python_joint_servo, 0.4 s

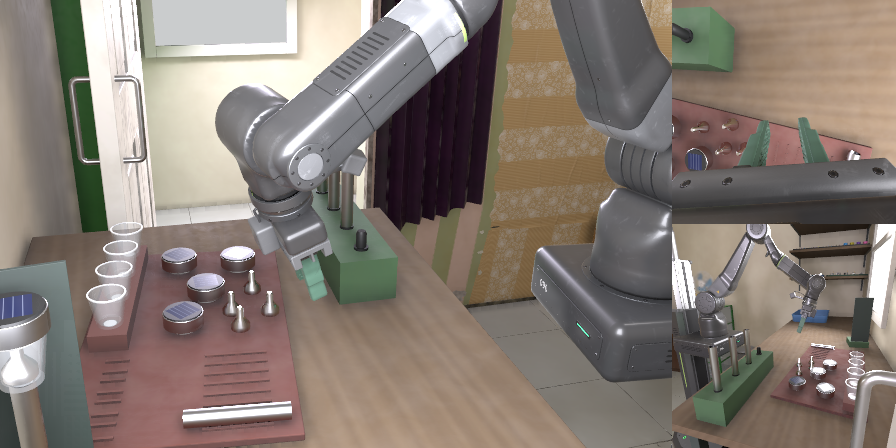R joints -19 47 79 -10 73 9, 545 59 130, -26 -27 -93, -28 94 -19, 32. Torso joints 455. Camera 628 818 527, -14 -91 -39, -99 14 1
arm.servo_j([-0.331, 0.826, 1.381, -0.177, 1.277, 0.149])
arm.gripper.move(0.032)
torso.move(0.455)

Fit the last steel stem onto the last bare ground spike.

arm.servo_j([-0.376, 0.815, 1.434, -0.083, 0.992, 0.311])
